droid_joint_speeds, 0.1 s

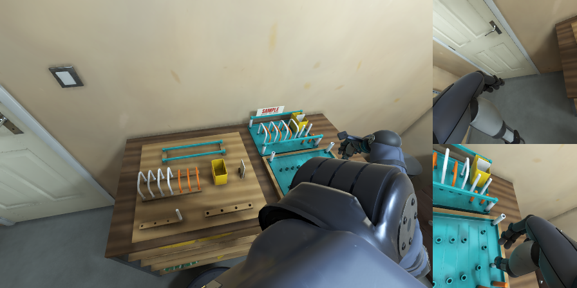R joints -36 28 74 88 41 -64 1, 98 -758 161, -2 0 -100, 46 -89 -2, 20, tips 15 29 125, 23 64 125, 7 64 125, -10 40 66, -21 39 59. L joints 24 61 9 141 67 -107 42, 392 317 430, 0 0 -100, -100 0 0, 96, tips 15 12 123, 21 -106 124, 4 -106 125, -13 -107 122, -28 -104 102. Torso joints 849. Base. Head -41 49. Camera 108 -52 758, 50 -44 -75, -66 -75 0

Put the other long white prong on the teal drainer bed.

[0.22, -0.14, -0.48, 0.57, -0.31, -0.11, 0.31, 0.79, 0.000, 0.000, 0.000, 0.000, 0.000, 0.000, 0.000, 0.000, 0.000, 0.000, 0.000, 0.000, 0.000, 0.000, 0.000, -0.02, 0.00, 0.03, 0.02, 0.01, -0.01, 0.00, 0.00, 0.000, 0.000, 0.000, 0.000, 0.000, 0.000, 0.000, 0.000, 0.000, 0.000, 0.000, 0.000, 0.000, 0.000, 0.000, 0.000, 0.000, 0.000, 0.00, 0.00, 0.00]
